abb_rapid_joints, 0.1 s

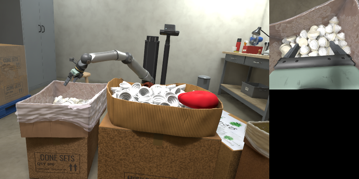R joints 40 47 -5 49 -27 64 -119, 527 -569 618, -6 -57 -82, -100 9 0, 110. Torso joints 26. Base. Camera 1740 7 935, -96 -8 -26, -10 99 7
MoveAbsJ [39.6,47.4,-4.5,49.5,-27.2,63.8,-118.7], vmax, fine, tool0;
g_MoveTo 110.0;
Set_torso [26.0];
Set_base [0.0,0.0,0.0];

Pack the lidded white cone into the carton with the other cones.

MoveAbsJ [40.5,47.6,-3.1,44.5,-25.3,68.9,-121.6], vmax, fine, tool0;
Set_base [-0.2,0.0,0.0];
